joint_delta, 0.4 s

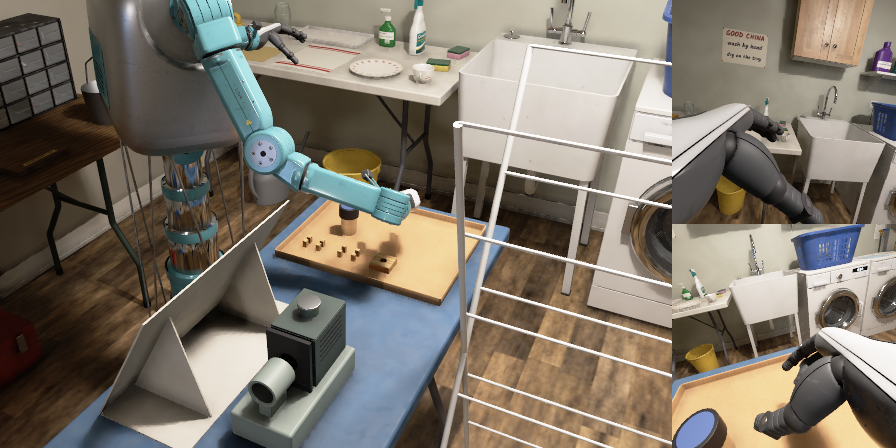R joints 12 26 32 54 76 -83 -38, 395 -402 100, -4 76 -64, 100 6 0, 43, tips 15 6 124, 15 86 125, 6 43 74. L joints -10 17 -31 142 -46 -67 100, 410 167 331, 77 -34 -54, -55 -78 -30, 96, tips 15 12 123, 21 -106 124, 4 -106 125. Torso joints 423. Base. Camera -326 -1602 909, 37 77 -52, 90 -44 0

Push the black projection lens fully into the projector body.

R352425536744512491590501t500500500i500500500m500500500 L501500500499500500500500 B500500500
